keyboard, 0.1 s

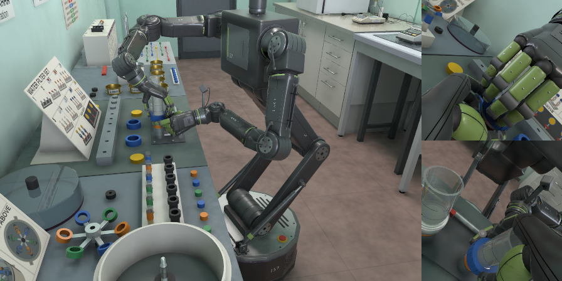R -197 520 1199, -1 100 0, 96 1 27, 50, tips 12 15 124, 21 81 125, 4 80 126, -12 73 121, -28 75 109. L -192 551 1200, -88 22 42, 43 0 90, 29, tips 14 -18 124, 15 -78 125, 6 -45 62, -10 -43 56, -22 -42 51. Base. Camera 1409, 0 47 88, 100 -1 0

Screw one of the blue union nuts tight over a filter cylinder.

R> e11 x14 L> x15
